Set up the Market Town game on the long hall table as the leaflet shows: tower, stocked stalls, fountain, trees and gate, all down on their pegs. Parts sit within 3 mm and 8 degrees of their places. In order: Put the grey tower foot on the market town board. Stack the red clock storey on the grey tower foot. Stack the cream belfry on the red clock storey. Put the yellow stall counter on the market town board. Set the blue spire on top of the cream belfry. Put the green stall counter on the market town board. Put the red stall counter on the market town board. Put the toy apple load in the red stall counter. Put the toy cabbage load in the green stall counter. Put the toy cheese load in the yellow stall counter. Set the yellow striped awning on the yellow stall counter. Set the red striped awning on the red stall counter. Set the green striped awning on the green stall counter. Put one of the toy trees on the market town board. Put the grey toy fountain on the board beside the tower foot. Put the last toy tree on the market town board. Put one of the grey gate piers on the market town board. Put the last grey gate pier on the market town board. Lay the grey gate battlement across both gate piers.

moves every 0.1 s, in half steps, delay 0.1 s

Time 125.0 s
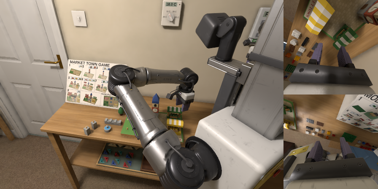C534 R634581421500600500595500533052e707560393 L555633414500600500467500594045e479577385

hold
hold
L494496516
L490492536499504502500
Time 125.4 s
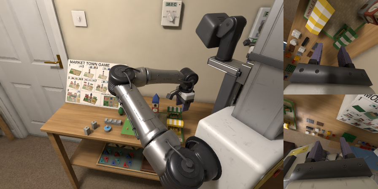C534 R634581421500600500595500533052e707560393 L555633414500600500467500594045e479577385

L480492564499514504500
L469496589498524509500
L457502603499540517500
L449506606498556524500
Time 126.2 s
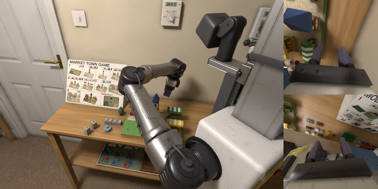C534 R634581421500600500595500533052e707560393 L537633451477597506526500597045e489581391

L428512588515566526500
L424514583517568523500e480506493
L421514577520568522500e465508486
L417514573523566519500e453516481
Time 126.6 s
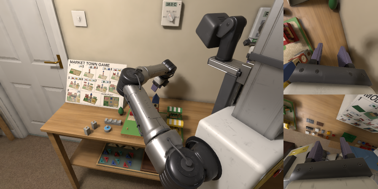C534 R634581421500600500595500533052e707560393 L522636469469590529568500573045e488582391

L415520569524566515500
L410522565524564512500
L407528557521550510500
L412532548516536506500
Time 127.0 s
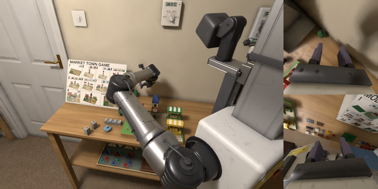C534 R634581421500600500595500533052e707560394 L503640483479580556594500535045e477588387

L435534534509520502500
L460532519504508501500
L484520507503504500500
hold
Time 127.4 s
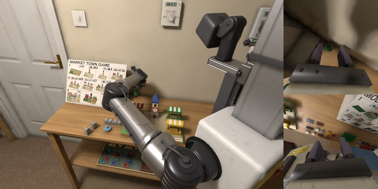C534 R634581421500600500595500533052e707560394 L491647490485577562597501522045e472596385

hold
hold
L503512500
L503526500
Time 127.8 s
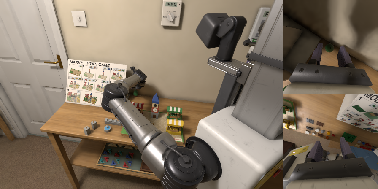C534 R634581421500600500595500533052e707560394 L490647490486577563598500522045e471597384

L503544500
L501552498
L500556500
L500554500
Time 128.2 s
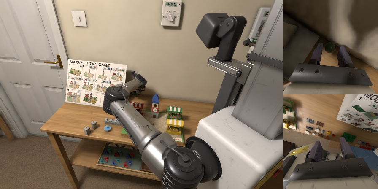C534 R634581421500600500595500533052e707560394 L491657489486577563598500522045e472601385

L500542500
L501528498500500500482
L500514500
hold
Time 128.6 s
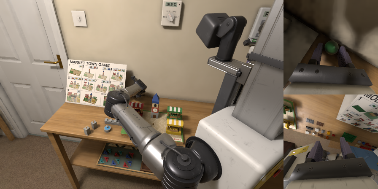C534 R634581421500600500595500533052e707560394 L491665489486577563598500522045e473606386

L500502500
hold
hold
hold
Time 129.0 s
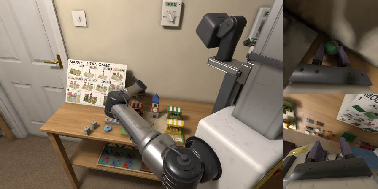C534 R634581421500600500595500533052e707560394 L491665489486577563598500522035e473607386

L500500500500500500492
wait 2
L500484500
L498462499
L498432493
L497410485500504500500
L496400468500506500500
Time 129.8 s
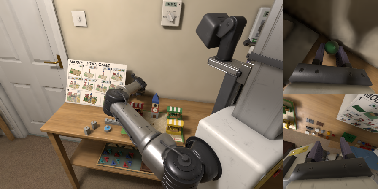C534 R634581421500600500595500533052e707560394 L491658489486576563598500522035e471602385

L493400449498510499500
R500500500 L491412427498512499500
L488430409500514500500
L487450395500516500500e433456412
